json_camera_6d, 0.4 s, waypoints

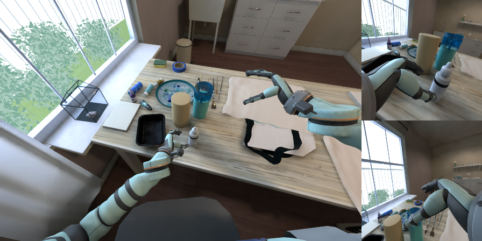R 207 -103 429, -80 -2 60, 19 -95 22, 81, tips 13 -10 103, 18 89 104, 3 90 105. L 9 82 609, 72 3 70, 48 70 -53, 59, tips 13 -4 105, 18 -75 106, 4 -75 105. Camera 633, 1 -60 -80
{"right": {"position": [0.207, -0.103, 0.429], "rotation": [-0.565, -0.296, -0.770, 0.194, -0.955, 0.224], "gripper": 0.081, "thumb": [0.013, -0.010, 0.103], "index": [0.018, 0.089, 0.104], "middle": [0.003, 0.090, 0.105]}, "left": {"position": [0.009, 0.082, 0.609], "rotation": [0.508, -0.712, -0.485, 0.480, 0.702, -0.526], "gripper": 0.059, "thumb": [0.013, -0.004, 0.105], "index": [0.018, -0.075, 0.106], "middle": [0.004, -0.075, 0.105]}}

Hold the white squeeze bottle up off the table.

{"right": {"position": [0.207, -0.103, 0.429], "rotation": [-0.565, -0.296, -0.770, 0.194, -0.955, 0.225], "gripper": 0.081, "thumb": [0.013, -0.010, 0.103], "index": [0.018, 0.089, 0.104], "middle": [0.003, 0.090, 0.105]}, "left": {"position": [0.054, 0.086, 0.661], "rotation": [0.507, -0.713, -0.484, 0.480, 0.700, -0.529], "gripper": 0.059, "thumb": [0.013, -0.003, 0.105], "index": [0.018, -0.075, 0.106], "middle": [0.004, -0.076, 0.105]}}
